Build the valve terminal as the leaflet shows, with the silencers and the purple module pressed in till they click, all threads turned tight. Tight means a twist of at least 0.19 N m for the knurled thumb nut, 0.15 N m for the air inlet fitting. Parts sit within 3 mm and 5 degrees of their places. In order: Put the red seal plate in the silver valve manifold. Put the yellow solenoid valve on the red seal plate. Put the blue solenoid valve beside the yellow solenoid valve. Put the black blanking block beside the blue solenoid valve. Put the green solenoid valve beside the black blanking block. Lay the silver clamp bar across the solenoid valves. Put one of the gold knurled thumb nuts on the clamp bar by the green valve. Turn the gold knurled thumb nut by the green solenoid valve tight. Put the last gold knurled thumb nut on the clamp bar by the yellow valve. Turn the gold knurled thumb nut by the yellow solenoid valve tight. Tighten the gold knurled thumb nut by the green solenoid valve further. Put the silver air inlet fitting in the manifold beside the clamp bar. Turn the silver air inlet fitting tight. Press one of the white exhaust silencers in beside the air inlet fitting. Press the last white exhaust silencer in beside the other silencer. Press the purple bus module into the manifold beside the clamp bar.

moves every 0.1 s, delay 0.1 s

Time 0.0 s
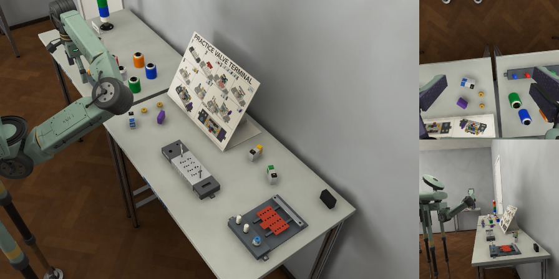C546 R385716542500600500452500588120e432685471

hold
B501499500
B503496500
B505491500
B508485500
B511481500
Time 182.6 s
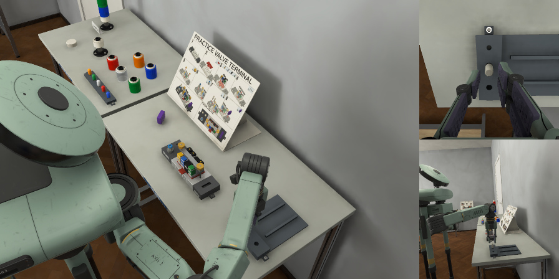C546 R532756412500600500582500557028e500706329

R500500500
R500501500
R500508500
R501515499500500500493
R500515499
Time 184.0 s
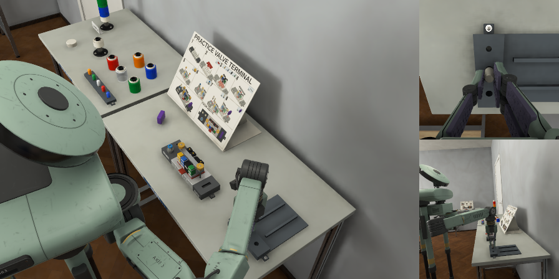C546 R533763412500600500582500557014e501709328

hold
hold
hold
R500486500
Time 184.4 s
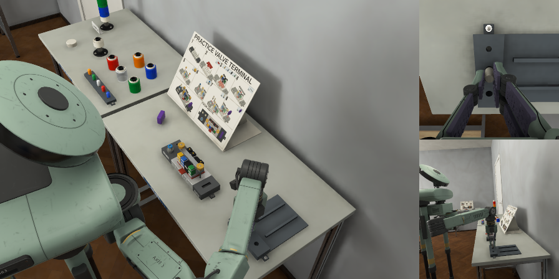C546 R533763412500600500582500557013e501709328

R499470502
R497455511
R494450522
R489454536
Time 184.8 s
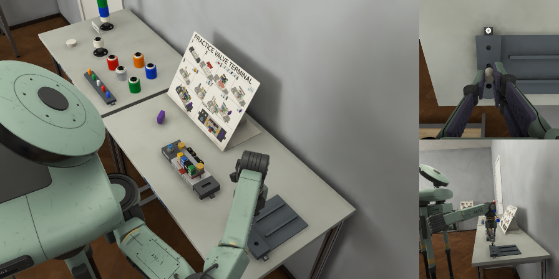C546 R532752414500600500582500557013e501704330

R484462546
R480472553
R477480556
R474486557e524488551
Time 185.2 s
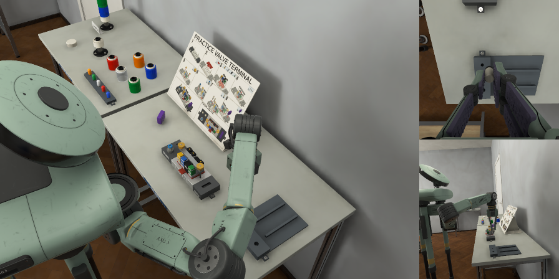C546 R526736431500600499582500557013e509691345

R472490558e524493554
R471495556e522497554
R467497555e521501558
R464499554e515500559
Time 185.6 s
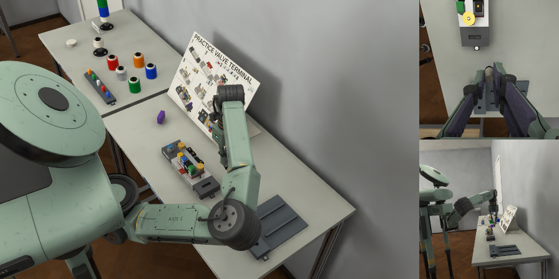C546 R515731455500600499582500557013e518687367

R464501553e513506561
R462503551501499500500e507505561
R460506550e500500558
R459510547e499506558
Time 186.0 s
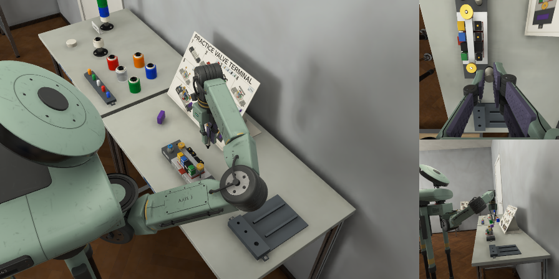C546 R500731477500600499582501557013e524688393

R457515545e498512559
R459524541e494512553
R460531537e490509547
R470536527e493512534
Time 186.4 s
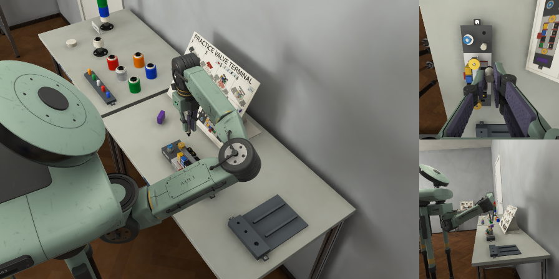C546 R483737496500600499582501557013e522691417

R479540518
R490536509
R497528503
R500515500
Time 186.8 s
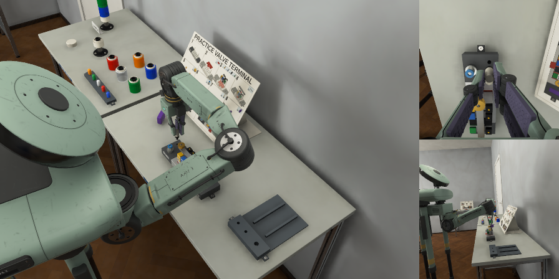C546 R473752505500600499582500557013e520696428

hold
hold
R500500500
R500502500
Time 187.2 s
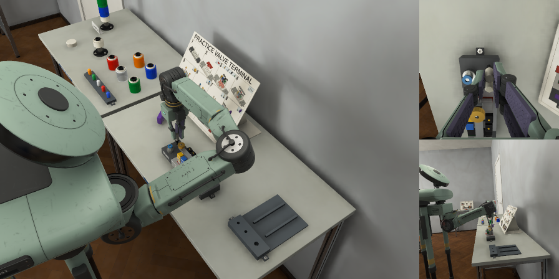C546 R473756505500600500582500557013e521698428

R500503500
R500504500
R500505500
R500505500
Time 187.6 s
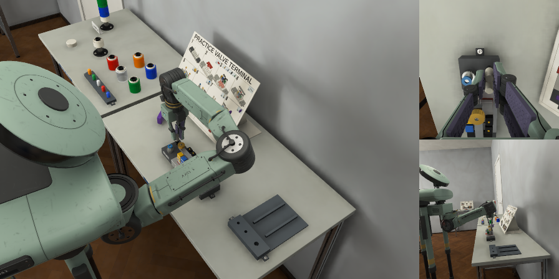C546 R473758505500600500582500557013e521698428

R500505500
R500505500
R500505500
R500505500
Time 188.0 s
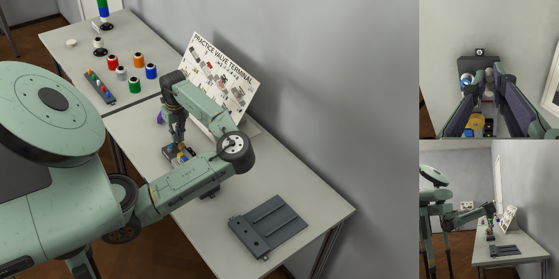C546 R473760505500600500582500557013e522699429

R500505500
hold
R500501500
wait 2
R500503500
R500504500
R500506500
